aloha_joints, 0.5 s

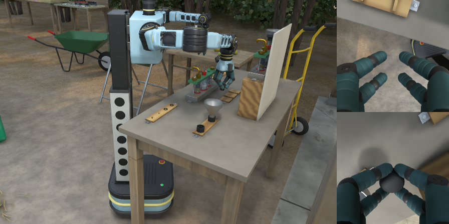R joints 106 55 -111 115 95 -80 37, 434 -212 990, 1 -1 -100, 94 35 0, 1, tips 21 -8 127, 19 10 129, -19 9 129, -19 -12 130. L joints 95 83 -94 117 -89 91 -75, 402 361 1009, 0 0 -100, -32 -95 0, 16, tips 18 16 131, 19 -16 131, -19 -16 131, -19 16 131. Torso joints 734. Base. Camera 117 -1476 1481, 3 89 -46, 100 -2 3
[1.662, 1.450, -1.639, 2.034, -1.549, 1.586, -1.309, 0.14, 0.018, 0.016, 0.131, 0.019, -0.016, 0.131, -0.019, -0.016, 0.131, -0.019, 0.016, 0.131, 1.855, 0.964, -1.929, 2.000, 1.652, -1.398, 0.647, 0.01, 0.021, -0.008, 0.127, 0.019, 0.010, 0.129, -0.019, 0.009, 0.129, -0.019, -0.012, 0.130, 0.734, 0.000, 0.000, 0.000]

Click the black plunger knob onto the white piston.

[1.661, 1.451, -1.640, 2.035, -1.550, 1.582, -1.310, 0.14, 0.018, 0.016, 0.131, 0.019, -0.015, 0.131, -0.019, -0.017, 0.131, -0.019, 0.016, 0.131, 1.871, 0.506, -1.765, 1.939, 1.798, -1.435, 0.523, 0.00, 0.018, 0.016, 0.112, 0.019, -0.030, 0.095, -0.019, -0.029, 0.095, -0.019, 0.030, 0.095, 0.735, 0.000, 0.000, 0.000]
